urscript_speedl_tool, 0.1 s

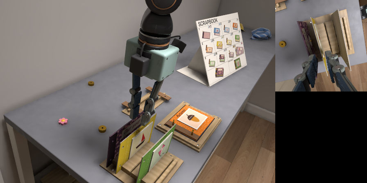R 46 347 458, -2 100 2, 81 3 -59, 22. Camera 519, 6 53 85, 99 -11 0

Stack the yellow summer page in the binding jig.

speedl(in_tool([0.000, 0.000, 0.000, 0.00, 0.00, 0.00]), a=5)
rq_move(215)
